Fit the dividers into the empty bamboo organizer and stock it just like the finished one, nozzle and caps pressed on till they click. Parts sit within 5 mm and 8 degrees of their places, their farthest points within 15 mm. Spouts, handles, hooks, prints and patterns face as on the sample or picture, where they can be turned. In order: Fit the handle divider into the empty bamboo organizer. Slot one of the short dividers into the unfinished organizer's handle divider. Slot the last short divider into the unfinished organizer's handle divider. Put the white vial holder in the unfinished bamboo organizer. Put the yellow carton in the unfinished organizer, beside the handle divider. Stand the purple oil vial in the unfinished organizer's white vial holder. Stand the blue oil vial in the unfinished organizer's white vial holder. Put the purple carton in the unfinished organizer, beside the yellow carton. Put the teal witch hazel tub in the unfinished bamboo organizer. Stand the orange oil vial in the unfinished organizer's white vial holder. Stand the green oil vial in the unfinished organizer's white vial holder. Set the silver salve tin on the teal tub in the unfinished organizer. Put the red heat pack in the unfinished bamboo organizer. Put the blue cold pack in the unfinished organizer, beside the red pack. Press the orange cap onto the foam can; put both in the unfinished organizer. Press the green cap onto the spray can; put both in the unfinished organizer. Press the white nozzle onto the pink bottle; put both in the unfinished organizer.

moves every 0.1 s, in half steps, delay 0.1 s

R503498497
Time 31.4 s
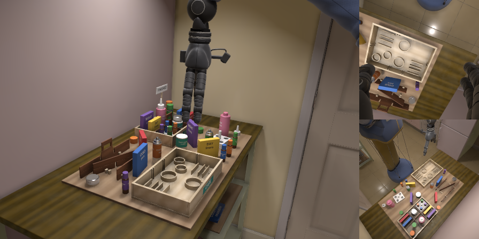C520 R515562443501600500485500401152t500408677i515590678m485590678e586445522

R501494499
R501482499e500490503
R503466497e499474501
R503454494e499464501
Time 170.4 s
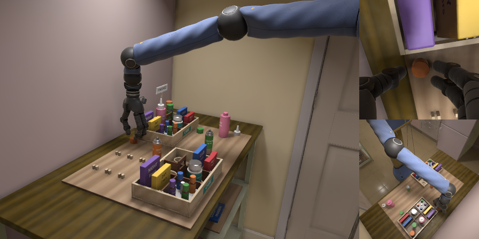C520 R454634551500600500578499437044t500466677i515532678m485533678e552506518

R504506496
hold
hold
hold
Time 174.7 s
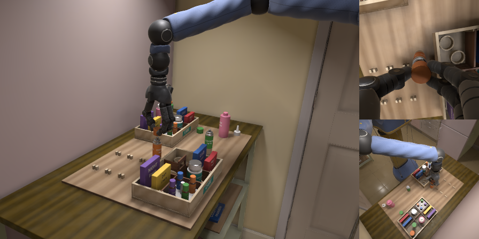C520 R485605505500600500578500437023t500478675i515523678m485523677e579479542

R500520500
R500522497
R500516497
R500512497
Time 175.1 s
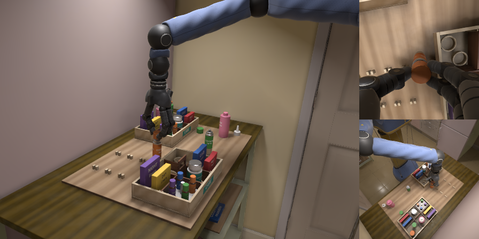C520 R485610505500600500578500437023t500478675i515523678m485523677e578482542

R501510496
R503512497
R501514499e493508496
R500516497
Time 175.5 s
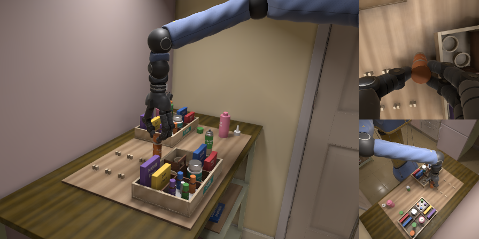C520 R485613505500600500578500437023t500478675i515523677m485523677e578484542

R500520497
R503524497
R504528499
R504528499
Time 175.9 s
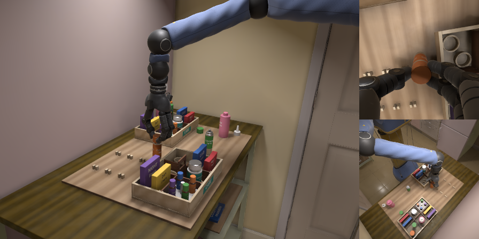C520 R485613505500600500578500437023t500478675i515523677m485523677e577484541

hold
hold
R504510499
R504492499
R506466497
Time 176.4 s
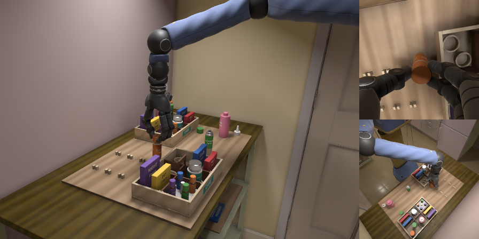C520 R485613505500600500578500437023t500478675i515523677m485523677e577484541

R509436494
R524414491
R547412488500502500500e539454520
R572446486500504500500e553468529
